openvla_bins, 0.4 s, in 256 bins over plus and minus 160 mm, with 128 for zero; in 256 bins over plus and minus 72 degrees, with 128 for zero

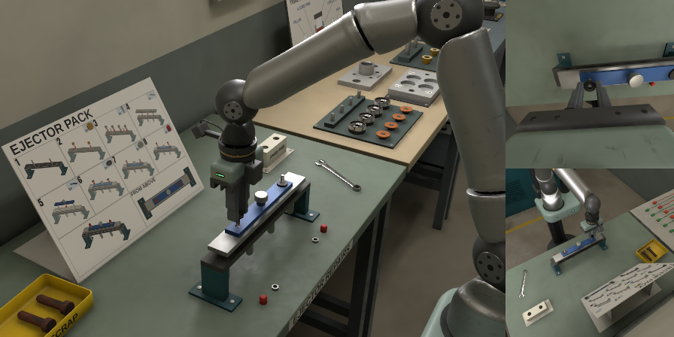R -28 80 1136, -1 87 50, 52 -42 74, 23. Camera 795, 1 -86 -50

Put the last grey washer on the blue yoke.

127 139 135 128 128 128 0
